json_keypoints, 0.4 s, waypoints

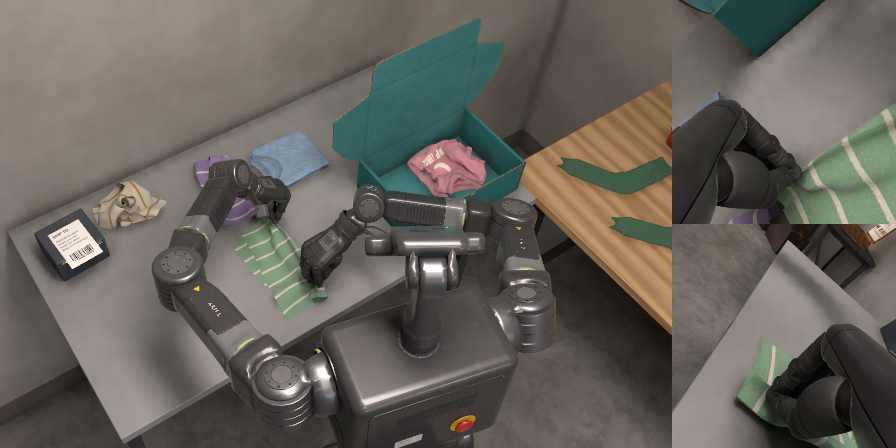R 396 32 43, -4 17 -99, -24 96 17, 0, tips 14 43 122, 22 47 125, 3 48 126, -13 47 122, -28 49 109. L 595 75 45, -1 5 -100, -26 96 5, 0, tips 13 -47 122, 21 -45 124, 3 -50 127, -12 -47 122, -28 -49 109. Base. Camera -519 369 1560, 56 -23 -80, -34 -94 3
{"right": {"points": [400.8, 12.3, 160.8, 398.3, 22.6, 40.8, 393.5, 41.7, 44.2], "thumb": [14.5, 42.8, 122.4], "index": [21.6, 46.9, 124.5], "middle": [3.3, 48.2, 125.6], "ring": [-12.7, 46.7, 122.0], "little": [-27.8, 48.9, 109.3]}, "left": {"points": [596.4, 69.3, 165.2, 592.1, 84.5, 45.8, 597.3, 65.2, 44.9], "thumb": [12.6, -47.4, 122.1], "index": [21.2, -45.3, 123.9], "middle": [3.0, -50.5, 126.8], "ring": [-12.3, -47.0, 121.6], "little": [-27.6, -48.8, 109.2]}, "base": [0.0, 0.0, 0.000]}

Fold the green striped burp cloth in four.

{"right": {"points": [404.6, -2.9, 145.1, 403.7, 3.4, 24.8, 398.8, 22.6, 27.5], "thumb": [22.2, 80.6, 97.6], "index": [17.8, 23.3, 110.5], "middle": [5.6, 33.3, 117.6], "little": [-27.7, 49.4, 109.3]}, "left": {"points": [600.0, 52.0, 147.5, 597.5, 62.2, 27.6, 602.8, 42.5, 27.5], "thumb": [22.0, -84.3, 96.0], "index": [18.0, -23.4, 110.3], "middle": [6.0, -33.6, 117.1], "ring": [-12.3, -46.5, 121.5], "little": [-27.5, -48.8, 109.2]}}
